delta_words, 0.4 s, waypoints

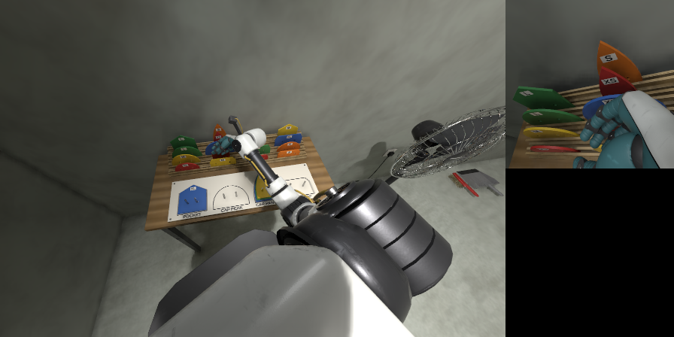R -172 576 505, -83 49 -26, -8 35 93, 18, tips 15 30 125, 21 63 125, 4 63 125, -13 63 122, -27 66 109. Base. Head -37 55. Camera 727, 0 82 57, 100 0 0

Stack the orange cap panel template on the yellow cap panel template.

R right 40 up 17 away 127 tipaway 23 cw 7 tipleft 7 open 1t500500500i500500500m500500500r500500500l500500500 B500500500
